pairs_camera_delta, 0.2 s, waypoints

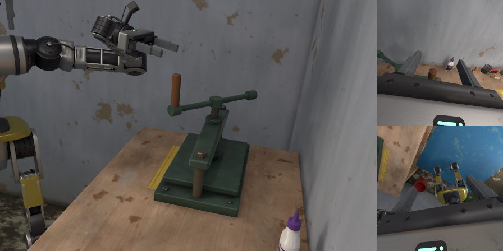R -478 -234 804, -7 91 40, -85 15 -50, 110. L -61 -206 947, 88 35 -30, -42 33 -84, 80. Camera 624, 8 -91 -40

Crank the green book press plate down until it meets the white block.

done
